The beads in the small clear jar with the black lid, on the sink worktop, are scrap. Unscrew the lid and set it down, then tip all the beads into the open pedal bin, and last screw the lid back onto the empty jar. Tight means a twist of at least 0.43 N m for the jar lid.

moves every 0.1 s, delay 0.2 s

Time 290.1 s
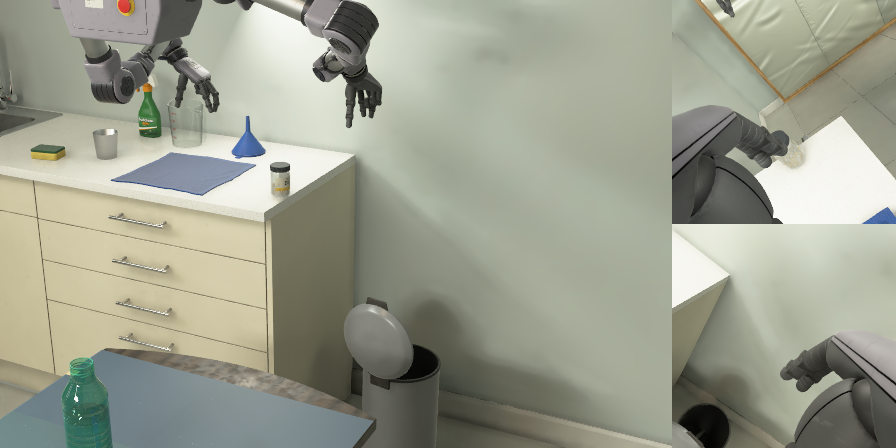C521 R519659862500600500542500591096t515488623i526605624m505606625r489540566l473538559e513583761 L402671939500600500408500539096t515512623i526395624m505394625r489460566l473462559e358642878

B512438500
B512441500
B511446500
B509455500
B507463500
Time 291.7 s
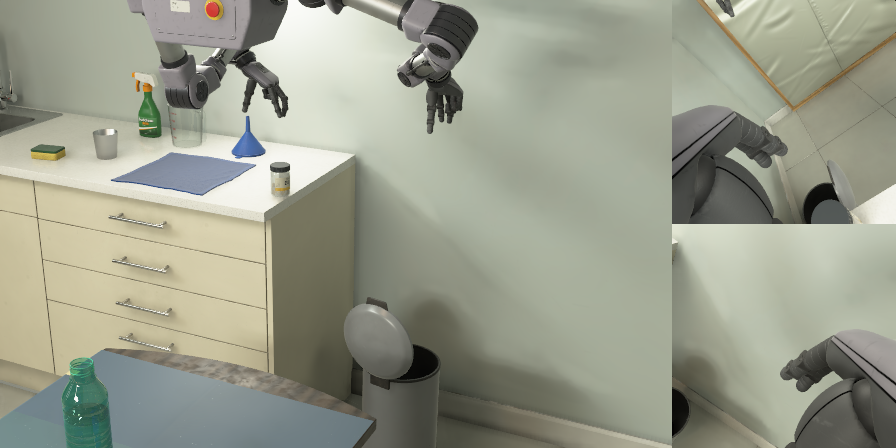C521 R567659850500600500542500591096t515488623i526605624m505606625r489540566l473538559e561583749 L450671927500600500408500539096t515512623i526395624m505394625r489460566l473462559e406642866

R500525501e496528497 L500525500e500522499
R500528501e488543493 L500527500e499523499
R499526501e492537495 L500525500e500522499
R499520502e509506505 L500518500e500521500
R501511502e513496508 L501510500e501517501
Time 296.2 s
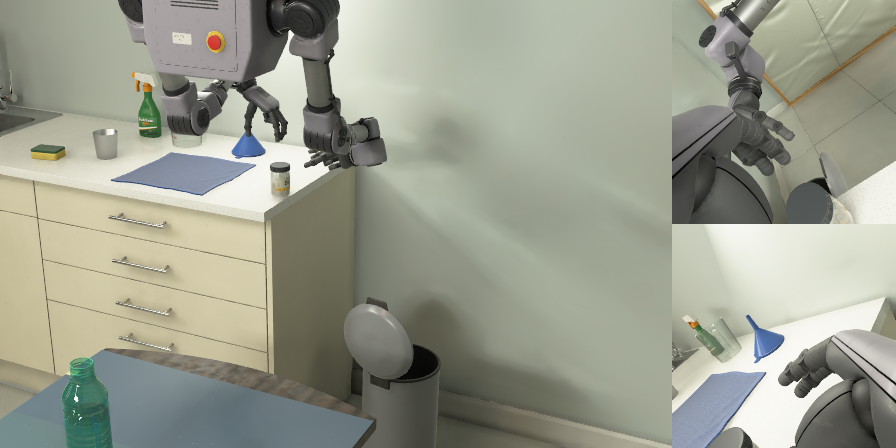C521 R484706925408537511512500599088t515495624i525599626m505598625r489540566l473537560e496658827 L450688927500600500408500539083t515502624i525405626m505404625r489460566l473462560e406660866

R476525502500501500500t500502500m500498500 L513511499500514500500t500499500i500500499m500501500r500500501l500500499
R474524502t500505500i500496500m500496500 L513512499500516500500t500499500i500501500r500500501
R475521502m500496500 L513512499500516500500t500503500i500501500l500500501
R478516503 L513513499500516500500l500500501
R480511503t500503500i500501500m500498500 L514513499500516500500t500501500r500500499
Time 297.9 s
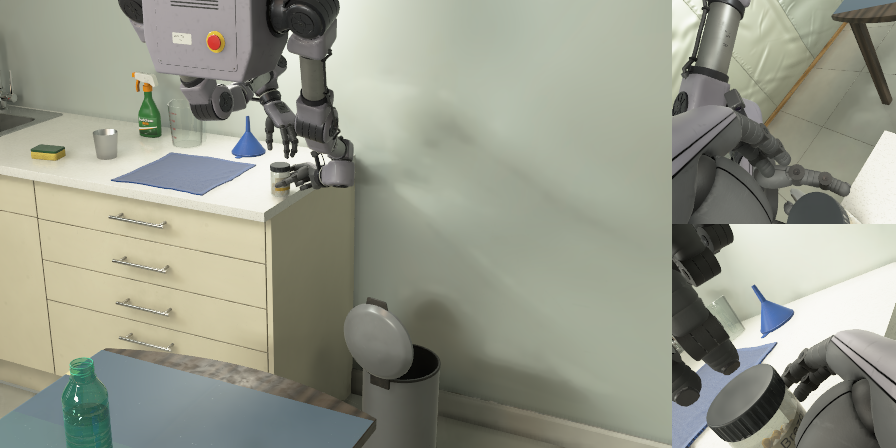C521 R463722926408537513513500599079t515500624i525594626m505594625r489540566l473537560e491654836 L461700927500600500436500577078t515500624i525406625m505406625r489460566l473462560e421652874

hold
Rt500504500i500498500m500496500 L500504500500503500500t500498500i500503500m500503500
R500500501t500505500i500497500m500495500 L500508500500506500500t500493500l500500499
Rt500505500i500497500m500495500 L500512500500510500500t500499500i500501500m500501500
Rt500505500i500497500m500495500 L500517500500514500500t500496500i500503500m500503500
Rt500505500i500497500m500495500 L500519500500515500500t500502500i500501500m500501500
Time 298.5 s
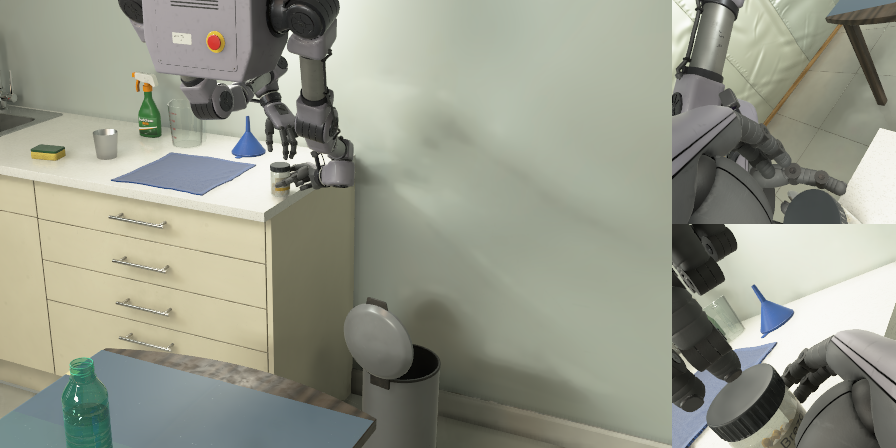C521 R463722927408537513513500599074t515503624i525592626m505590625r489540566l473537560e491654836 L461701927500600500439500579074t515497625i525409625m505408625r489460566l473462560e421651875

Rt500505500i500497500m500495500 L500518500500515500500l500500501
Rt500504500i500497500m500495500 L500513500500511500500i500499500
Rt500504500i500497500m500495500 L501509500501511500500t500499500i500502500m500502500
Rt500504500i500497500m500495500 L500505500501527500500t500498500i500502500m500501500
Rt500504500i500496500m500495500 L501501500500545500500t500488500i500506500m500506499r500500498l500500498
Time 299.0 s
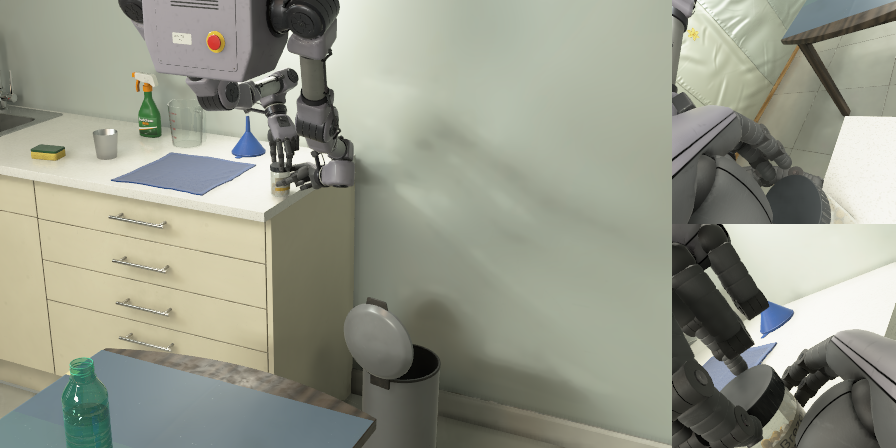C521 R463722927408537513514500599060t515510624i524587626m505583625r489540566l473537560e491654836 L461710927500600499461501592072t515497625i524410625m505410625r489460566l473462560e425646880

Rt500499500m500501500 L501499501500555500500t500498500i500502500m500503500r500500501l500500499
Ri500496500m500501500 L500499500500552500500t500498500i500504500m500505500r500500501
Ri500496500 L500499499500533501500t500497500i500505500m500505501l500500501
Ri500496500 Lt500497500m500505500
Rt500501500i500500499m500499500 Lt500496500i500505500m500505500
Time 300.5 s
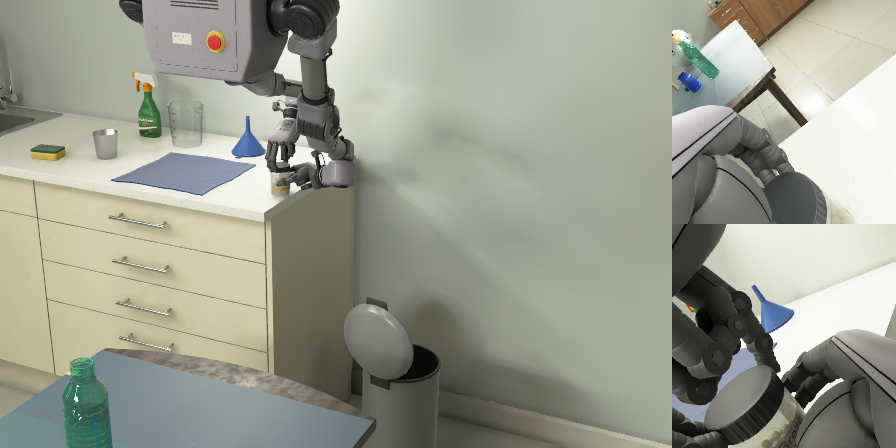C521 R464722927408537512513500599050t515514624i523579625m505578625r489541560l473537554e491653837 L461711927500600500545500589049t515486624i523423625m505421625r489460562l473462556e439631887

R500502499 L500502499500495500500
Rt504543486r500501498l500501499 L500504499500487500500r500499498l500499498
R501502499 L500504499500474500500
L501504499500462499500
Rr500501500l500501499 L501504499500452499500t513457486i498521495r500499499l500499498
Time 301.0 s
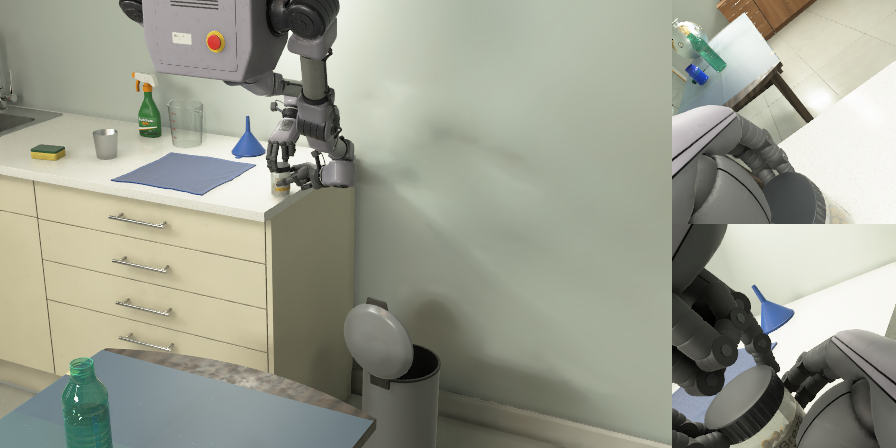C521 R464722927408537512513500599050t515514624i523579625m505578625r488542557l473539552e491653837 L461712927499600500537500593049t512486624i523423625m505421625r488459558l473462554e438631887

R499502499500502500500 L501504499500444500500
L501504500501441500500t519457486m500525492r500499499
L499504500501441500500
L497504499500443500500t506458486i498524495m500523493l500499500
L496504499500445500500t502467492i498518497m500517496
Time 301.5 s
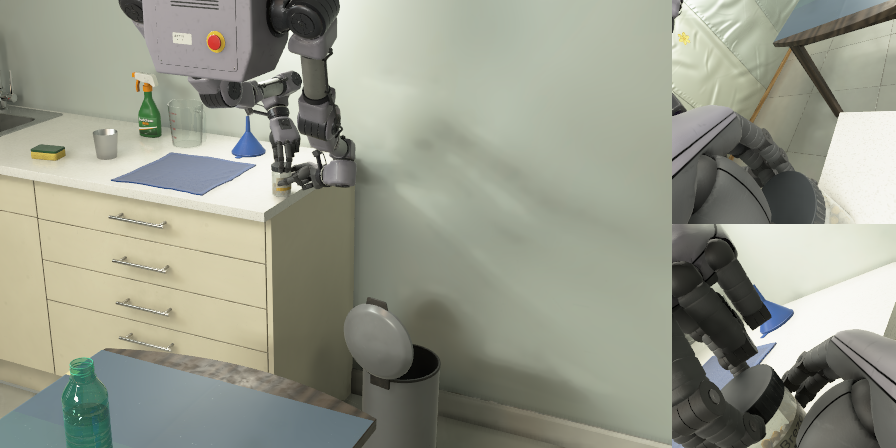C521 R464722927408537512513500599050t514514624i523580625m505579625r488543556l472540551e492653837 L462712927500600500454500589049t516485624i523422625m505421625r488458556l472461551e424647879

L496504499500460500500t499489498i499506499m500506499
L496504499500476500500t499500500i500500499m500499500l500501500
L497504500500490500500t500501500i500499500
hold
L498500500t501501500m500501500
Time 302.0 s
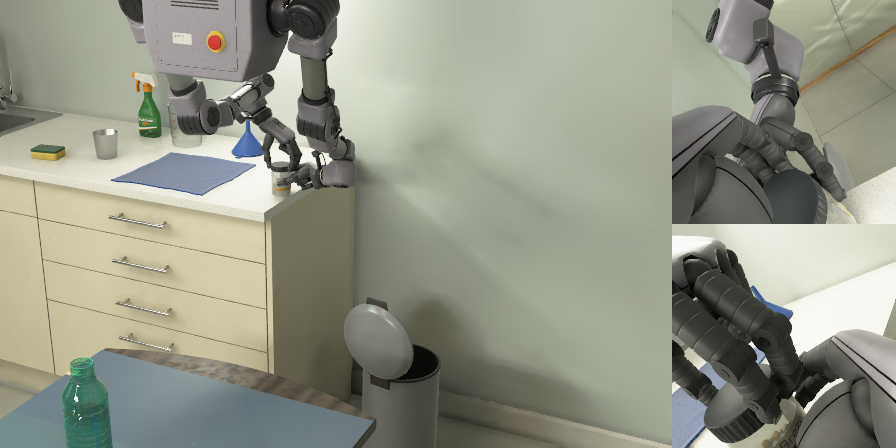C521 R464722927408537513514500599050t515514624i523579625m505578625r488543556l472540551e491654837 L462711927500600500404500529051t517486624i524420625m505419625r488457556l472460551e413659862

L499498500500502501500t501503500i500499500m500499500
L500498500500519501500t500506500i501495500m500495500r500501503l500501502
L500499500500537500500t498508500i501490500m500490500r500502506l500501504
L500499501500546499500t498505500i501493500m500492500r500502507l500501506
L500500500500548500500t498502500i500498500m500498500r500501506
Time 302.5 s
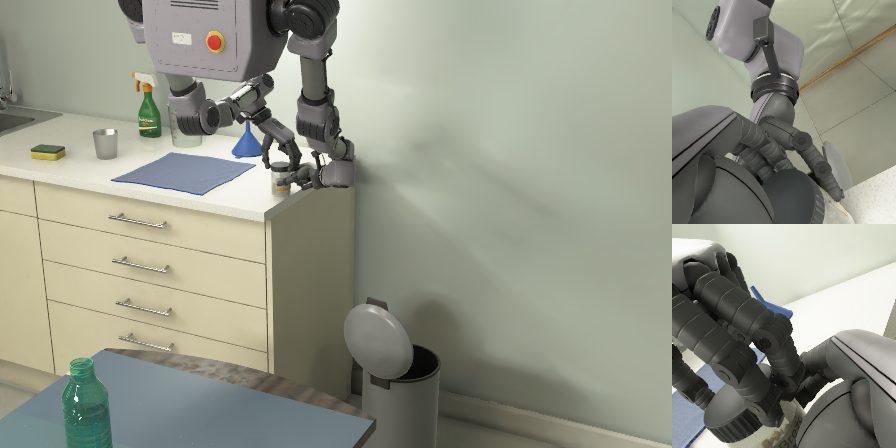C521 R464722927408537513514500599050t515514624i523579625m505578625r488543556l472540551e491654837 L461712927499600500407500537058t518490624i524417625m505416625r488458557l473461552e414658864

L501499500500548500500i500502500m500502500l500500504
L501499500500548500500t499499500i500503500m500503500r500500502
L500499500500548500500m500503500
L501500499500547501500r500500501
L501500499500546501500
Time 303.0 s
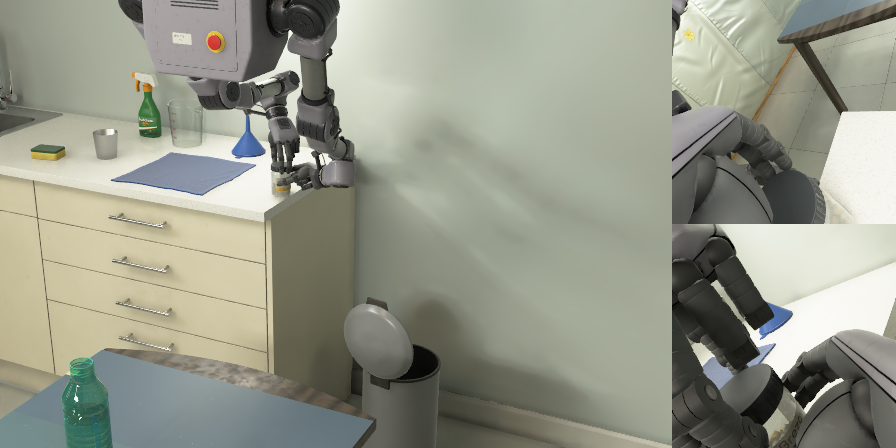C521 R464722927408537513514500599050t515514624i523579625m505578625r488543556l472540551e491654837 L461712927501600500469500595068t515494624i524412625m505411625r489460565l473462559e427645881

L500500500500543500500
L500499500500527500500
Rt505543487i498476495 L500500500501510501500
hold
Lt500499500i500502500m500502500
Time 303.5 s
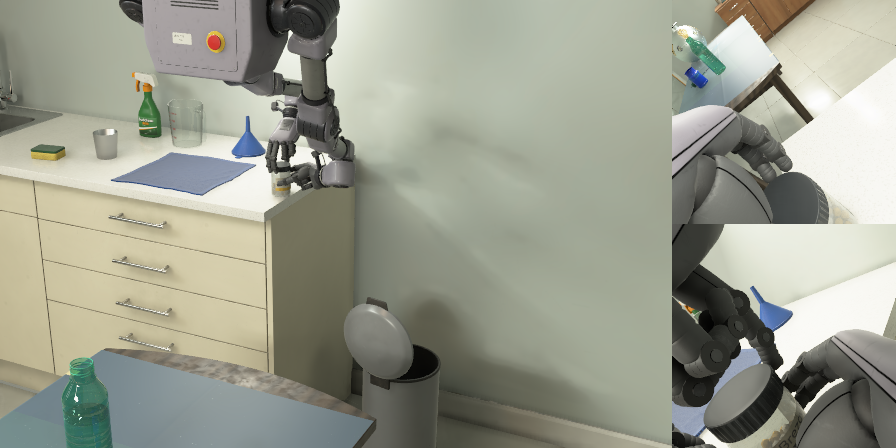C521 R464722927408537513514500599050t515514624i523579625m505578625r488543556l472540551e491654837 L461711927501600499544501590066t515494624i524413625m505413625r489460566l473462559e439631887

Lt500495500i500505500m500505500
Lm500505500
Lt500495500i500505500m500505500
Lt500496500i500505500m500505500
L500500499t500496500i500505500m500505500
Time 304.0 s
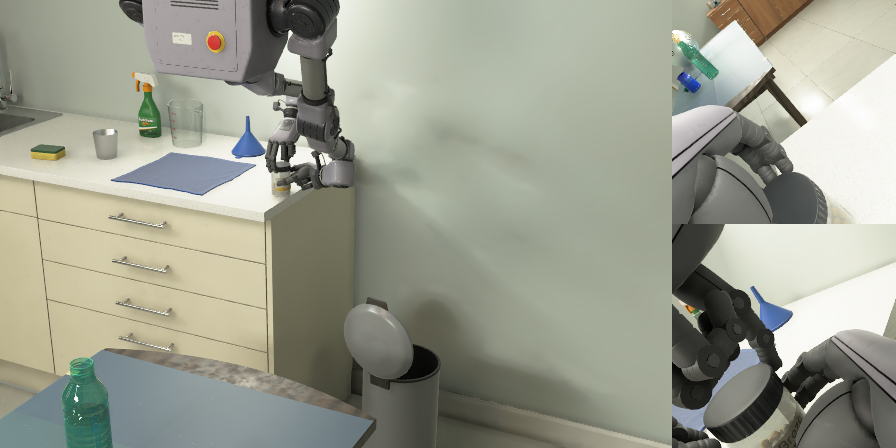C521 R464722927408537513514500599050t515514624i523579625m505578625r488543556l472540551e491654837 L461711927500600500545500589058t515490624i524417625m505417625r489460566l473462559e439631886

Lt500501500i500505500m500501500
Lt500499500i500501500
Lt501482498i500507499m500508498r500500499l500500499
Lt502466493i499514498m500516496r500500497l500500497
Lt504456487i498521495m500521493
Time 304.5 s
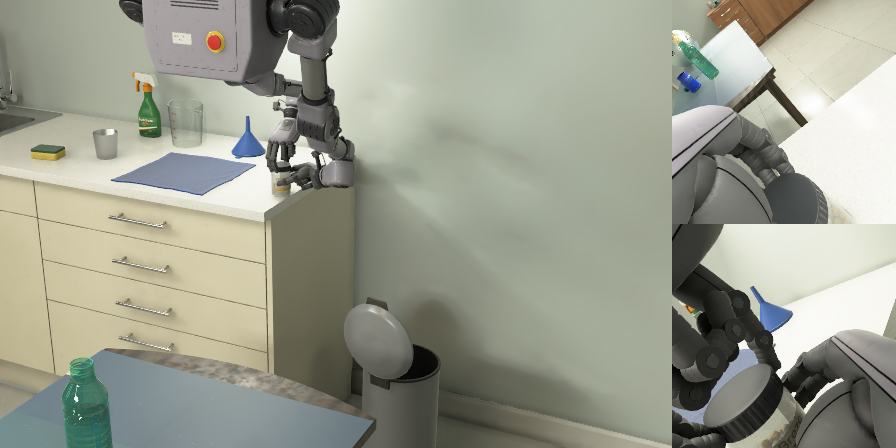C521 R464722927408537513514500599050t515514624i523579625m505578625r488543556l472540551e491654837 L461711927500600500545500589053t515489624i523422626m505420625r489460566l473462559e439631886

Lt504458487r500500497l500500498
Lt504457486i498523495m500523493r500500497l500500498
Ll500500498
Lt504457486r500500497l500500498
hold
Lr500499497l500499498
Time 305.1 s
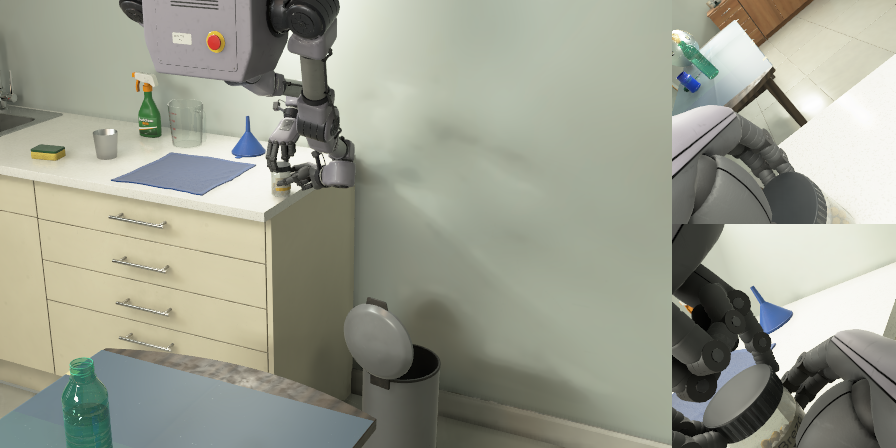C521 R464722927408537513514500599050t515513624i523579625m505578625r488543556l472540551e491654837 L461711927500600500545500589049t515486624i523423625m505422625r489460561l473462555e439631886

L501500499
Rt504544486i498477495m500479494
Lr500499499l500499498
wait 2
L500500499500477500500
L500500499500453500500
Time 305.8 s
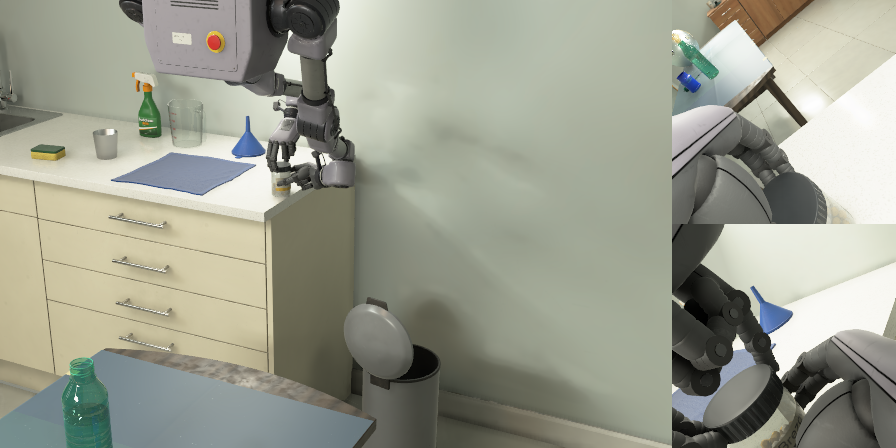C521 R464722927408537513514500599050t515513624i523579625m505578625r488543556l472540551e491654837 L461711927500600500545500589049t515486624i523423625m505422625r488458557l472460551e439631886

L499501500500445500500
L500501500500444499500
L500500500500443499500
L499501500500445500500
L499501500500444500500
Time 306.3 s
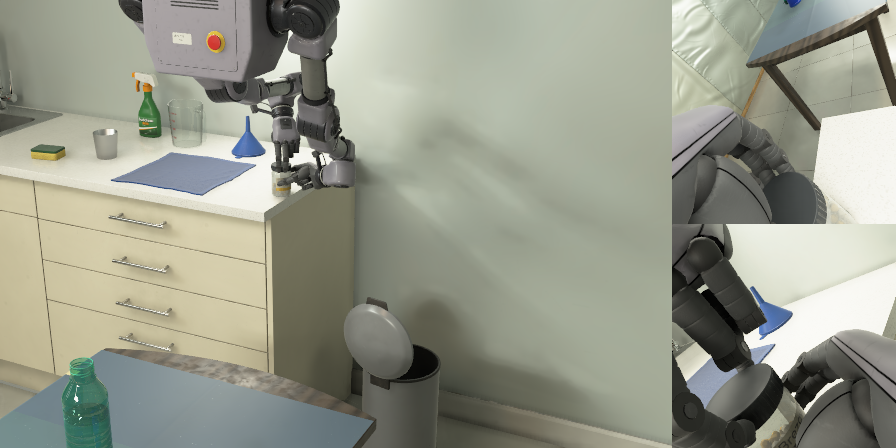C521 R464722927408537513514500599050t515513624i523579625m505578625r488543556l472540551e491654837 L462711927499600500472500596049t514486624i523423625m505421625r488458557l472460551e428644881

L499500500500447500500t504467491i499517496m500518495r500499499
L499500500501460499500t501488499i500506499m500506499r500500499
L499500501501478500500t501500500i500499500m500500501r500501500
L500500502501490500500t500501500m500499500r500501501
Lr500500501
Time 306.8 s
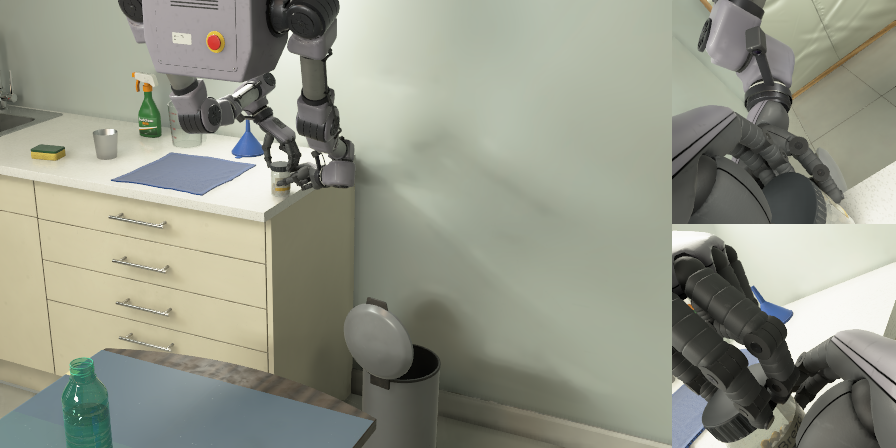C521 R464722927408537513514500599050t515514624i523579625m505578625r488543556l472540551e491654837 L462711926500600499406500534050t514487624i523423625m505421625r488457556l472460551e414659863

L499501501500500500500t500501500i500499500m500500499
L500501501500504500500t500502500i500498500m500498500
L500501500500520501500t501506500i501494500m500494500r500501502l500501502
L500500500500537501500t501507500i501490500m500490500r500501505l501502505
L500499501500545500500t501504500i501493500m500494500r500501505l501502505
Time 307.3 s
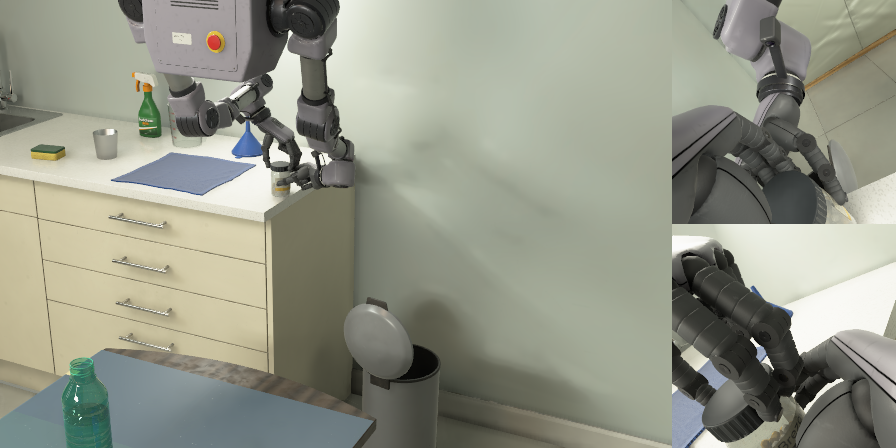C521 R464722927408537513514500599050t515513624i523579625m505578625r488543556l472540551e491654837 L462711927500600500404500528056t514489624i524419626m505418625r488458557l472460551e413659862

L500500500500547500500t500501500i500499500m500499500r500501506l500501505
L501500499500547500500t500499500m500502500l500500504
L501499499499547500500m500502500r500500503
L500499499499547500500
L500500500500547501500r500500501l500500501
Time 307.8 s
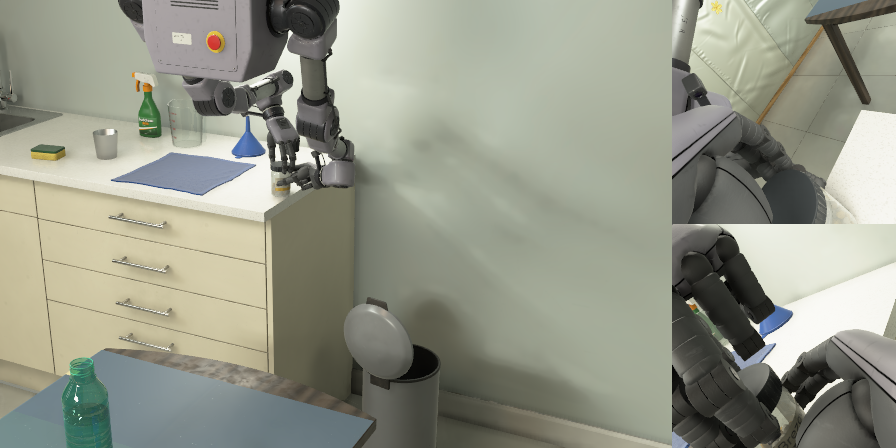C521 R464722927408537513514500599050t515513624i523579625m505578625r488543556l472540551e491654837 L462711927500600501453500588068t515494624i524412626m505411626r489460564l473462558e424648878

L501500500501548501500
L500500499501544500500
L500500499500528500500
L500500499500510501500
hold
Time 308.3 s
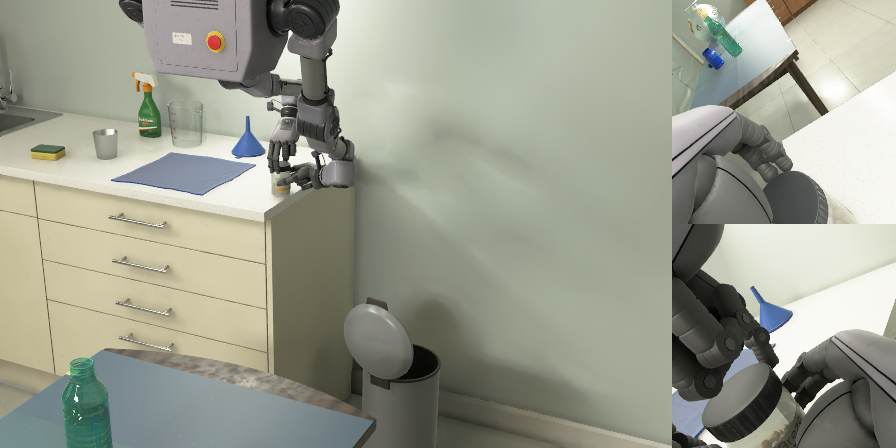C521 R464722927408537513514500599050t515513624i523579625m505578625r488543556l472540551e491654837 L462711927501600500538500593067t515494624i524413626m505412626r489460566l473462559e438633886

Lt500499500m500502500
Lt500495500i500504500m500505500
Lm500505500
Lt500496500i500504500m500505500
Lt500496500i500504500m500505500
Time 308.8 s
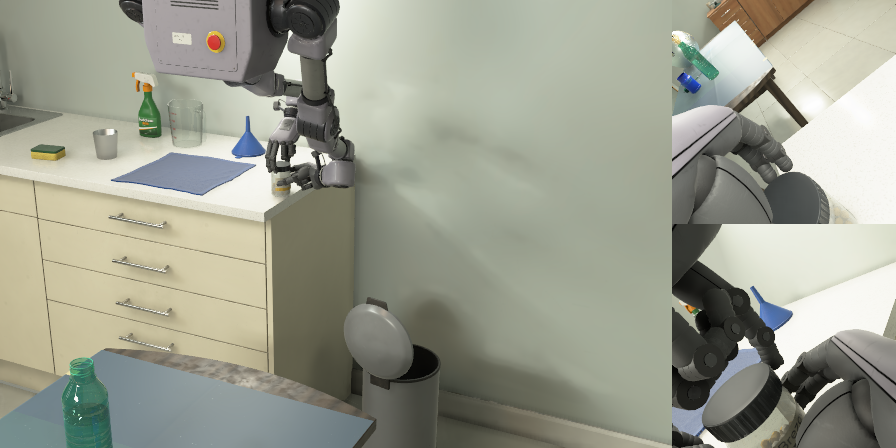C521 R464722927408537513514500599050t515513624i523579625m505578625r488543556l472540551e491654837 L461711927500600500546500589064t515493624i524414626m505414626r489460566l473462559e439632886

Lt500501500i500505500m500506500
Lt500501500i500504500m500506500
Li500505500m500501500
Li500505500
Lt500498500i500501500m500502499
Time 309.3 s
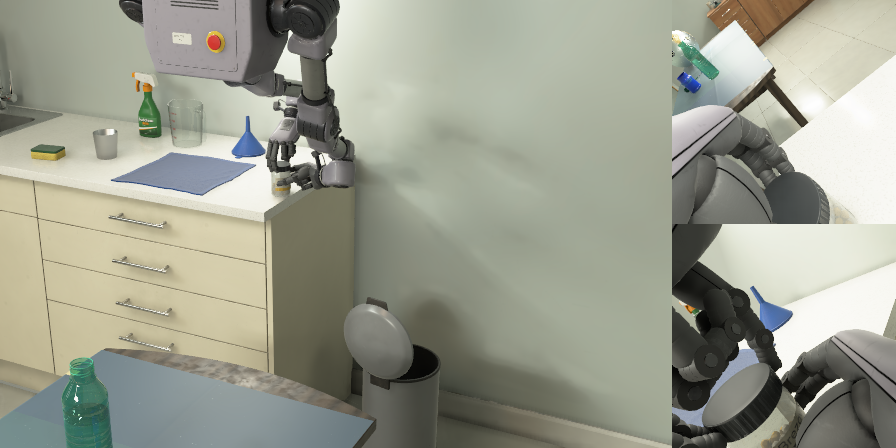C521 R464722927408537513514500599050t515513624i523579625m505578625r488543556l472540551e491654837 L461711926500600500546500589054t515491624i523421626m505422626r489460566l473462559e439632886

Lt501482498i499507498m500510497r500500499l500500499
Lt502466494i499516497m500517495r500500497l500500497
L500500500500496500500t503457488i498522495m500522493
L500500500500476500500r500500497l500500498
L500500500500456500500t505457487i498523494m500523492r500500497l500500498
L499500500500447500500l500500498
L500500500500444500500r500500497l500500498
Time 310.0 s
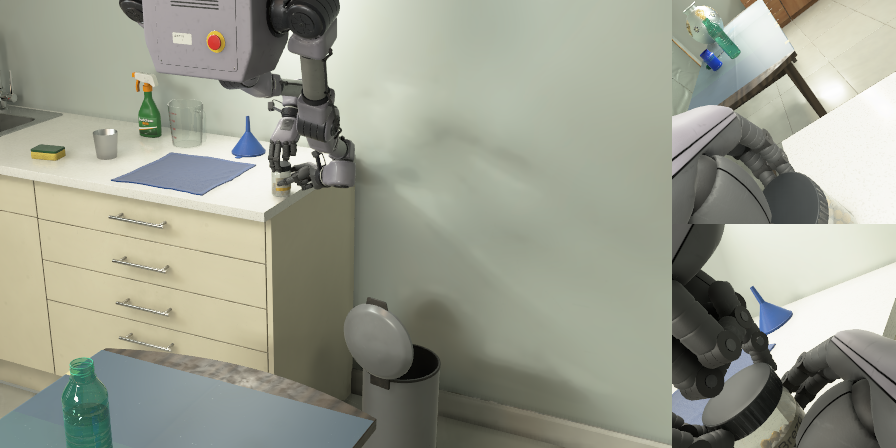C521 R464722927408537513514500599050t515513624i523579625m505578625r488543556l472540551e491654837 L462711927500600500523500597049t513487624i523423625m505423625r489460562l473462556e437633886

L499500500500443499500
L499500501500444499500r500499497l500499498
L499500501500445500500
L499499500500447500500
L499497500500466499500r500499498l500499498
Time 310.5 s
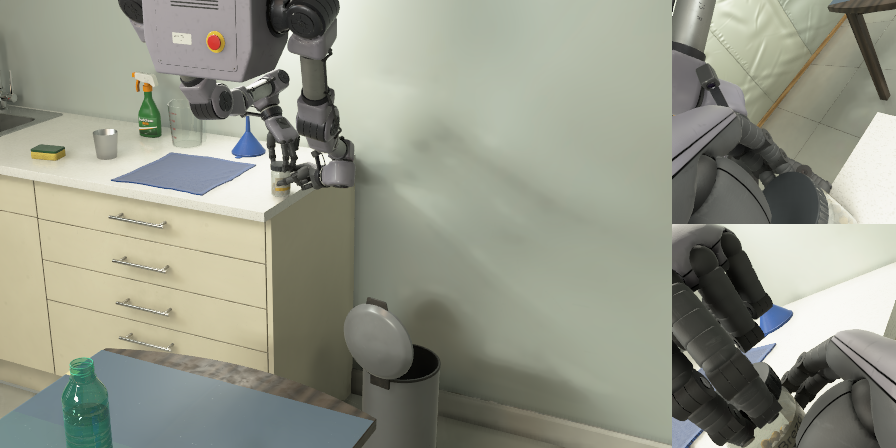C521 R464722927408537513514500599050t515514624i523579625m505578625r488543556l472540551e491654837 L462711927500600500428500570049t514487624i523423625m505423625r488459558l473462553e421652875

L499495500
L500495501
Rm500480495
hold
hold
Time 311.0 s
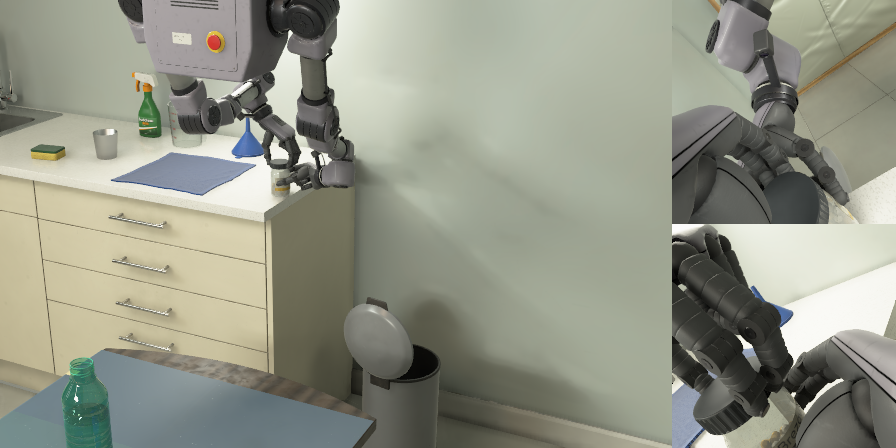C521 R464722927408537513514500599050t515513624i523579625m505578625r488543556l472540551e491654837 L462709927500600500407500536049t514487624i523423625m505423625r488458556l472461551e414658864

hold
L499494500
L499488500
L499488501
L497492502500499500500t506457487r500499500l500499500
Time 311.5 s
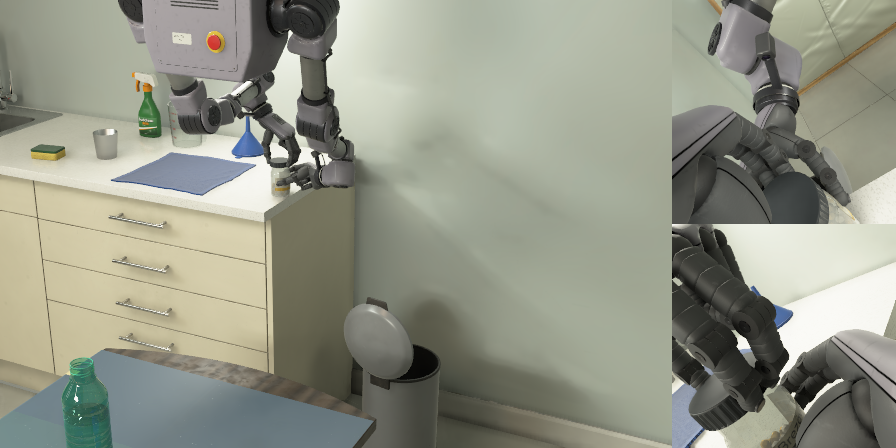C521 R464722927408537513514500599050t515513624i523579625m505578625r488543556l472540551e491654837 L461707927500600500407500536049t514487624i523423625m505423625r488458556l472461551e414658864

L486494507500498500500
L473496512500496500500
L463498518500495500500
L459501519500495500500
R502498499500498500500 L459508519500495500500
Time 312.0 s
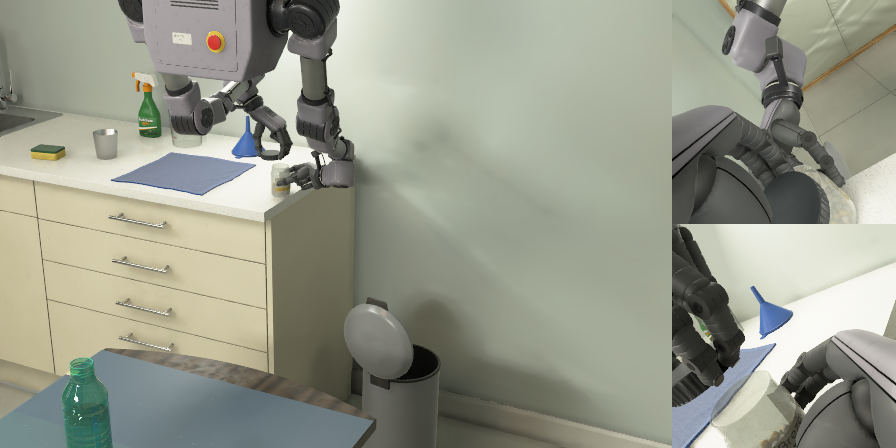C521 R464722927408537513514500599050t515513624i523579625m505578625r488543556l472540551e491654837 L453703930500600500405500532049t516488624i523423625m505424625r488457556l472460551e409659865

R507493496500497500500 L465518516499496500500
R518485491500499500500 L474530513
R528480485499504500500 L481539510
R536480479499513500500 L488541505
R542483474499520500500 L492538503
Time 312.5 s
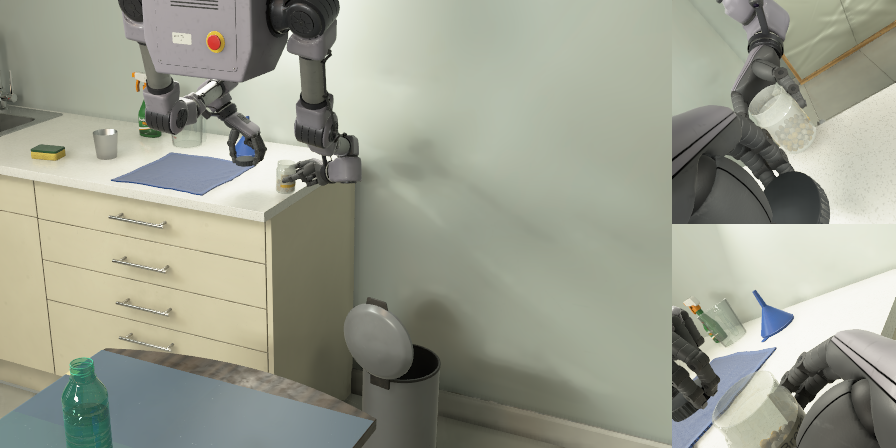C521 R469718924408538512513500599050t514514624i523579625m505578626r488543556l472540551e491656832 L435713939500600499403501526049t516488624i523423625m505424625r488457556l472460551e391660872

R541498472497523500500 L496529501
R542514472494523500500 L499521501t503467492i499517496m500517495
R542526472493522500500 L501512500t501488499i500506499m500506499
R543532469492522499500 L500507500t500501500i500499500m500500501
R541531466492521498500 L500503500m500499500
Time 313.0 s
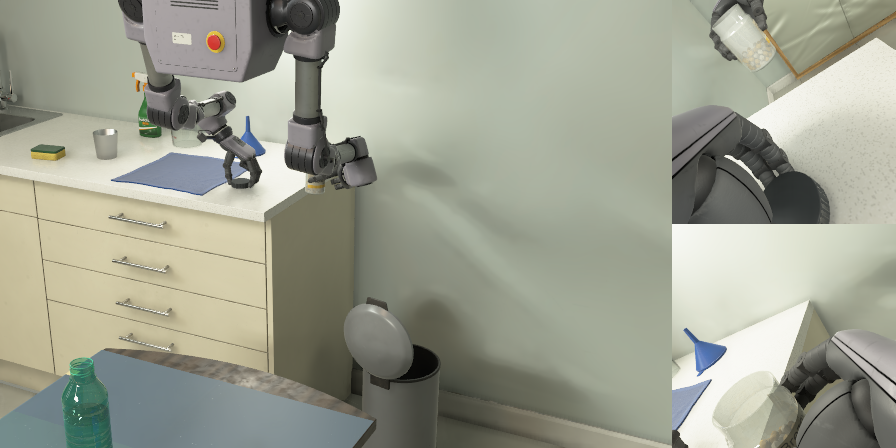C521 R492717912419541542548506588050t514514624i523579625m505578626r488543556l472540551e486665805 L432730940500600499403501526050t516488624i523423625m505423625r488457556l472460551e392658876

R542528464493521497500 Li500499500
R543525461495521496500 Lt500499500i500499500m500499500
R543522459496520495500 Lt500502500i500497500m500497500
R542517458497519495500 Lt499505500i501493500m500492500r500501503l500501502
R541510460499519494500 L500500499t499503500r500502506l501502505
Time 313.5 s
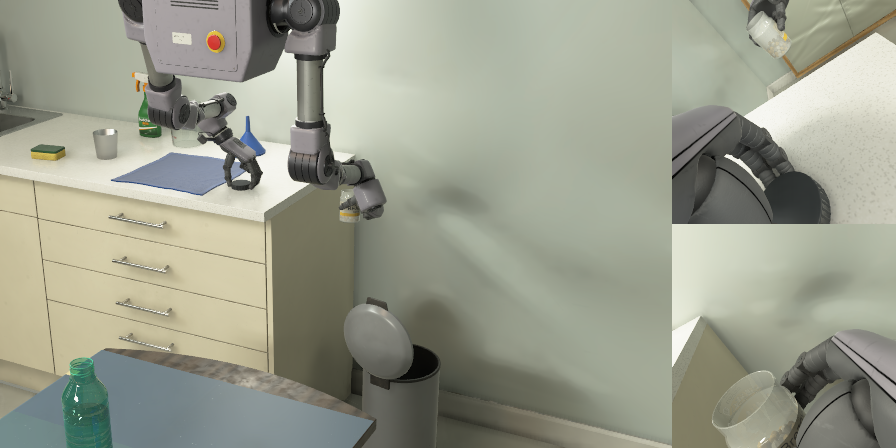C521 R516732894442550564578512562050t514514624i523579625m505578626r488543556l472540551e489666788 L432730940500600500403500526054t516490624i523421625m505422625r488457556l472460551e392658876

R542499470504520491500 L499493499t499505500i501494500m500490500r500503507l501502506
R541489483508519488500 L499483499t499506500i501494500m500488500r500502506l500501505
R540481492510519487500 L500470501t500507500i501492500r500501504l500501503
R538478490510519487500 L501461501t500506500i501492500l500500502
R531484476508515490500 L500465500i500496500m500499500r500500502
